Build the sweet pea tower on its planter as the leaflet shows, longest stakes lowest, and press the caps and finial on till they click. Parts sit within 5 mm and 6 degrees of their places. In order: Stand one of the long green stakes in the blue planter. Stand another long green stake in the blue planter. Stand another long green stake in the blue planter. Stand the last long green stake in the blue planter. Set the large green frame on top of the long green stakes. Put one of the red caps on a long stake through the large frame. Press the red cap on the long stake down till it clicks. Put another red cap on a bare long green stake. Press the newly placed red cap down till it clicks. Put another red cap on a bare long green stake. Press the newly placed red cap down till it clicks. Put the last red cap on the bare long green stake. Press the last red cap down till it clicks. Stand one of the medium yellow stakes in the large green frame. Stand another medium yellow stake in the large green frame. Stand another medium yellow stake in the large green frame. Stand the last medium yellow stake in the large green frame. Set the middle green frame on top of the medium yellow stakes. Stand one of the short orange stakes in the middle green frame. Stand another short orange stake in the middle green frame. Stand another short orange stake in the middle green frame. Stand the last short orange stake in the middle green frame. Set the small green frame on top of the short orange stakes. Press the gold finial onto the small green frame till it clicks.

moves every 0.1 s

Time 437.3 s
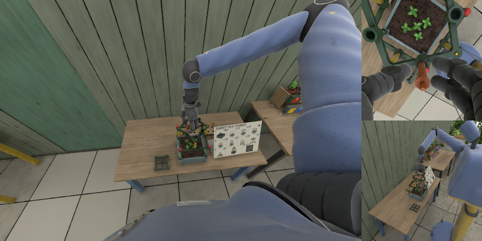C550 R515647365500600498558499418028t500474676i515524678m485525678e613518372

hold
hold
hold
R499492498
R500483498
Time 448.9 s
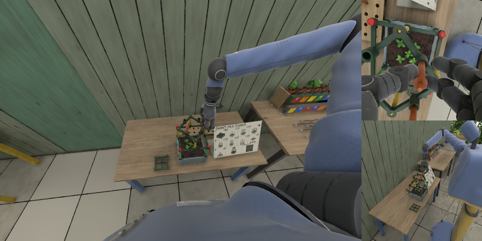C550 R541647367499600499522500402012t500484676i515524678m485512677e640522357

Rt500505498m500492496
Rt500490499m500511498
Rt500484498
Rt500484498m500511498
Rt500492501m500510501
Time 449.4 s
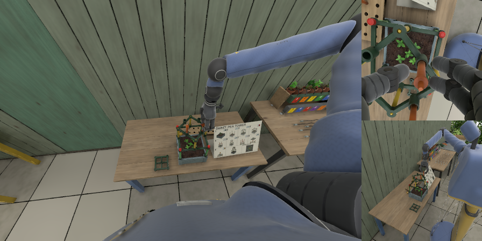C550 R541646367499600499522500402031t500469674i515524678m485523675e640522357

Rt500501502m500504502
Rt500505502m500501503
Rt500505501
hold
hold
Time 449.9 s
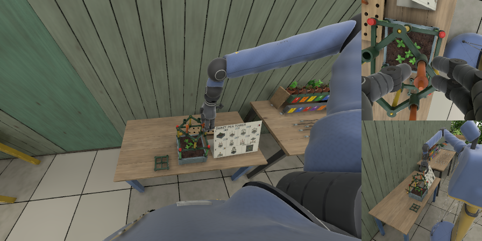C550 R541646367499600499522500402028t500474676i515524678m485525678e640522357

hold
hold
hold
hold
hold
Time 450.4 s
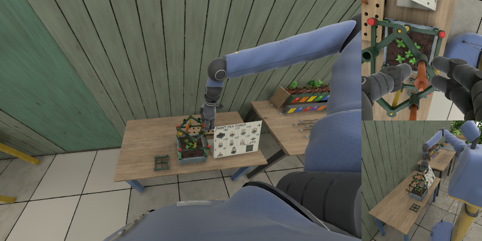C550 R541646367499600499522500402028t500474676i515524678m485525678e640522357

hold
hold
hold
hold
R499491498t500499500
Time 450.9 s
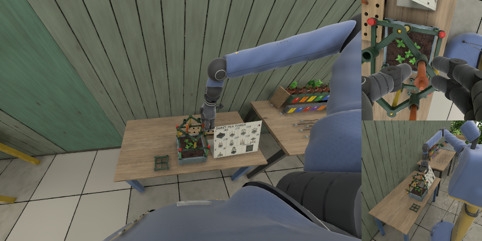C550 R541646367499600499522499402028t500474676i515524678m485525678e640522357

R499483499t500500501
R499474499
R500468501
R503470510
R505478519e505489492
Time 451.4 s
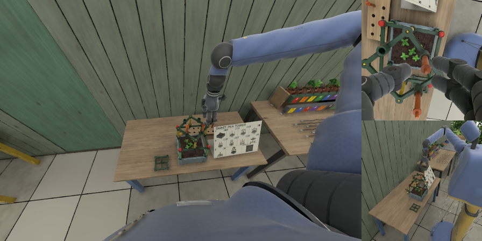C550 R542632371499600500522500402028t500474677i515524678m485525678e643516354

R508492527500500499500
R508505532
R508521530
R508532528
R508538528e496520508
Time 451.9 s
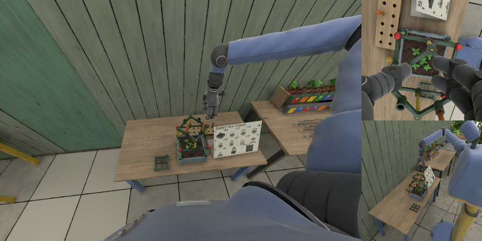C550 R547642388500600499522499402028t500474677i515524678m485525678e643520354

R508540528e496520508
R508542529e494521509
R509543528
R508542529
R508542529
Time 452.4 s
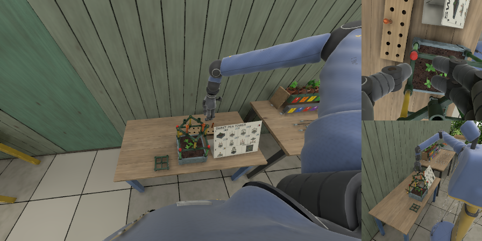C550 R552666405500600498522499402028t500474677i515524678m485525678e638531360

R509543529
R509543530e487523511
R508542530e484523512
R508542530e483525512
R508542528502500499500e483526512
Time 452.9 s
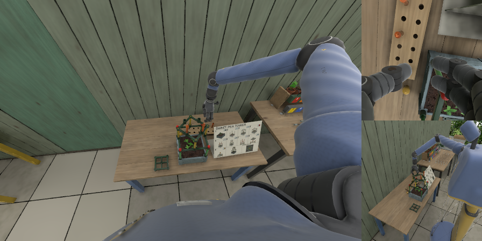C550 R557690422500600498522498402028t500474677i515524678m485525678e630543367

R508542529
R508542529
R508542528e479530510
R506542524e477530510
R504539517e480528507
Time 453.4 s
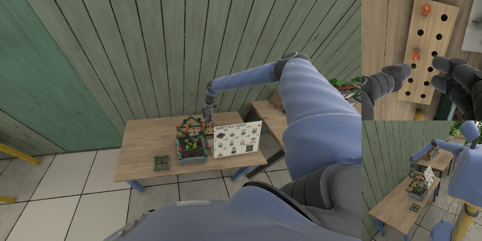C550 R562714437501600499522499402028t500474677i515524678m485525678e618558373

R502529509e486523504
R500518502e491515502
R500508499
hold
hold
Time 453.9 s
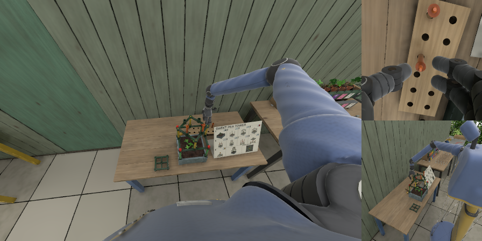C550 R563722439501600500522500402028t500474677i515524678m485525678e614564374

R498505499501500500500
R498512499
R498521499501500501500
R499526499
R499522499
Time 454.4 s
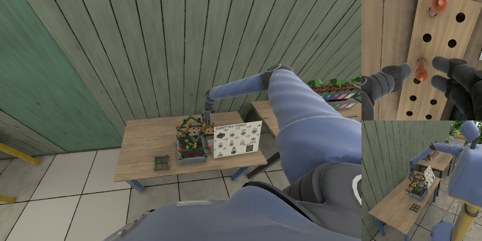C550 R562732439500600501522501402028t500474677i515524678m485525678e612570374

R499515499e493519500
R500506499e497513499
Re499508499
hold
hold
